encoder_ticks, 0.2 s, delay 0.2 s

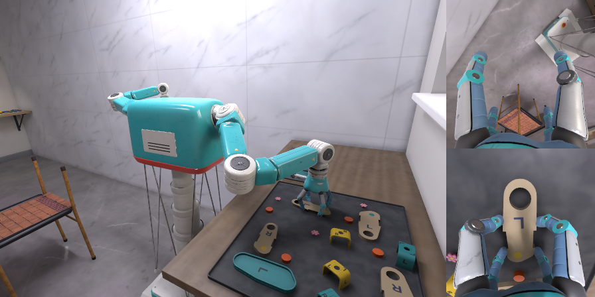R joints -60 34 61 118 71 -97 19, -21 -628 17, 0 0 -100, 58 -82 0, 71, tips 0 -42 123, 39 0 123, 0 42 123, -42 0 123. L joints 46 89 -25 126 -77 101 -39, 340 376 187, 0 0 -100, 0 -100 0, 126, tips 0 73 123, 73 0 123, 0 -73 123, -73 0 123. Torso joints 406. Base. Camera -805 -718 509, 81 48 -33, 49 -87 -5
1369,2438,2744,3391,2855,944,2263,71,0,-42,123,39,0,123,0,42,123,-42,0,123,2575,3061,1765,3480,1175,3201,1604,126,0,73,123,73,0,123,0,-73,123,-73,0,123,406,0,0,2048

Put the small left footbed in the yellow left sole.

1359,2459,2778,3405,2889,918,2285,56,0,-33,121,22,1,119,-1,25,120,-25,1,120,2575,3060,1765,3480,1174,3201,1604,126,0,73,123,73,0,123,0,-73,123,-73,0,123,406,0,0,2048
